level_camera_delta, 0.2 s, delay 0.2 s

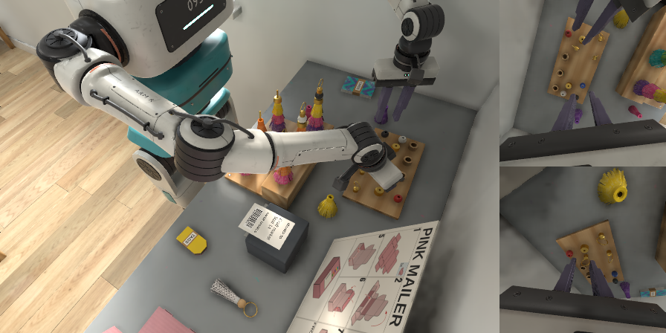R 286 696 445, 44 87 23, -46 0 89, 33. L 315 630 604, 0 100 0, -100 0 4, 33. Base. Camera 773, -7 81 59, 100 8 0

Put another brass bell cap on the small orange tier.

R500521501 L500500500 B500500500
